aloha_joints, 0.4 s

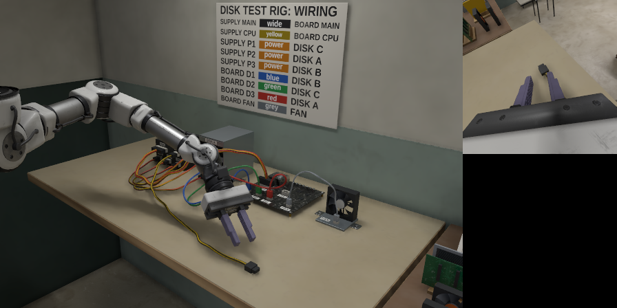R joints -31 94 108 110 -139 -29 -116, 618 -344 52, -23 -79 -57, -96 28 0, 29. Torso joints 651. Base. Camera 29 -907 549, 66 67 -34, 71 -70 0
[-0.547, 1.646, 1.892, 1.919, -2.422, -0.512, -2.024, 0.27, 0.651, 0.000, 0.000, 0.000]

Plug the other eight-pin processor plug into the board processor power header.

[-0.547, 1.639, 1.902, 1.925, -2.410, -0.491, -2.023, 0.27, 0.651, 0.000, 0.000, 0.000]
